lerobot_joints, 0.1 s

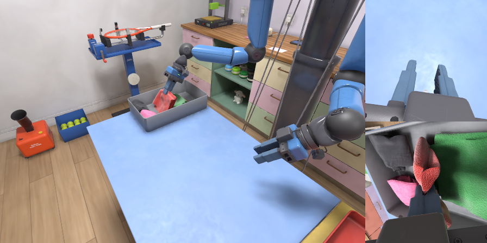R joints 39 -11 109 23 -70 49, 432 -395 102, 58 -1 -81, -81 0 -58, 4. L joints 20 -14 114 45 -82 -69, 435 178 148, 48 -57 -67, -77 -64 0, 30. Torso joints 777. Base. Camera 850 402 607, -42 -66 -62, -83 56 -3
{"right_j1.pos": 38.8, "right_j2.pos": -11.3, "right_j3.pos": 108.9, "right_j4.pos": 22.6, "right_j5.pos": -69.8, "right_j6.pos": 48.8, "right_grip.pos": 4, "left_j1.pos": 19.9, "left_j2.pos": -14.4, "left_j3.pos": 114.2, "left_j4.pos": 44.8, "left_j5.pos": -82.2, "left_j6.pos": -69.1, "left_grip.pos": 32, "t1.pos": 776.7, "forward.pos": 0.0, "left.pos": 0.0, "turn_left.pos": 0.0}

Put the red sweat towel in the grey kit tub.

{"right_j1.pos": 38.8, "right_j2.pos": -11.2, "right_j3.pos": 109.6, "right_j4.pos": 20.4, "right_j5.pos": -72.8, "right_j6.pos": 49.6, "right_grip.pos": 0, "left_j1.pos": 19.8, "left_j2.pos": -14.4, "left_j3.pos": 114.2, "left_j4.pos": 44.8, "left_j5.pos": -82.2, "left_j6.pos": -69.1, "left_grip.pos": 32, "t1.pos": 776.7, "forward.pos": 0.0, "left.pos": 0.0, "turn_left.pos": 0.0}
